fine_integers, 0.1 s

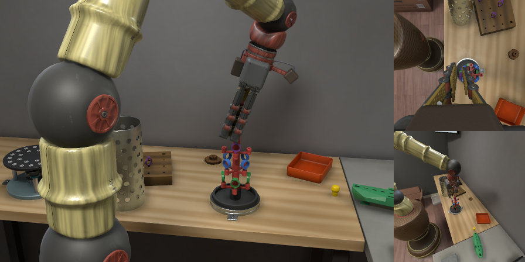R 413 -303 212, 6 30 -95, 97 -26 -2, 13. Base. Camera -527 -82 606, 91 -14 -38, -15 -99 0
41311,-30275,21236,-23145,-17745,-3499,1300,0,0,0

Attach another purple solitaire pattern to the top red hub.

44006,-26792,20419,-21920,-19033,-3294,1800,-7,2,-1
